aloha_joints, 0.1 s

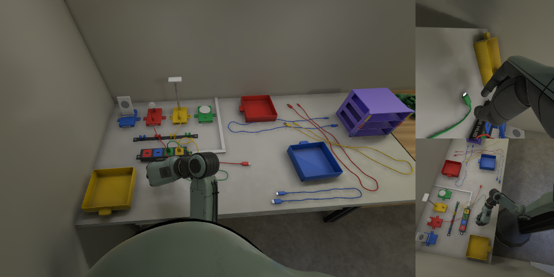R joints 18 -2 131 51 -101 -99, 501 41 52, 61 6 -79, -5 100 4, 11, tips 20 34 149, 21 78 150, 8 52 89, -14 49 80. Torso joints 547. Base. Head -17 51. Camera 103 -22 720, 59 -18 -78, -29 -96 0
[0.310, -0.028, 2.282, 0.889, -1.764, -1.734, 0.10, 0.020, 0.034, 0.149, 0.021, 0.078, 0.150, 0.008, 0.052, 0.089, -0.014, 0.049, 0.080, 0.547, 0.000, 0.000, 0.000, -0.298, 0.899]

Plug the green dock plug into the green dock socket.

[0.338, -0.128, 2.284, 0.924, -1.605, -1.903, 0.10, 0.020, 0.035, 0.149, 0.021, 0.078, 0.150, 0.008, 0.052, 0.090, -0.014, 0.049, 0.079, 0.547, 0.000, 0.000, 0.000, -0.295, 0.898]
